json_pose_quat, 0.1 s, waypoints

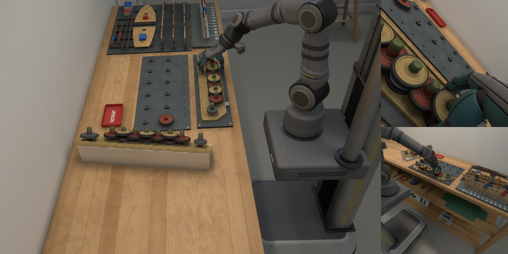R 369 -223 848, 1 -1 -100, 100 3 1, 59, tips 13 4 105, 20 75 106, 5 76 105. Base. Camera 427 983 1673, 2 -73 -68, -100 0 -4
{"arm": {"position": [0.369, -0.223, 0.848], "rotation": [0.005, 0.698, 0.716, 0.002], "gripper": 0.059, "thumb": [0.013, 0.004, 0.105], "index": [0.020, 0.075, 0.106], "middle": [0.005, 0.076, 0.105]}, "base": [0.000, 0.000, 0.000]}

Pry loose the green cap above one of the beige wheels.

{"arm": {"position": [0.369, -0.223, 0.847], "rotation": [0.004, 0.698, 0.716, 0.001], "gripper": 0.048, "thumb": [0.013, 0.008, 0.105], "index": [0.020, 0.068, 0.106], "middle": [0.005, 0.068, 0.105]}, "base": [0.001, 0.001, 0.000]}
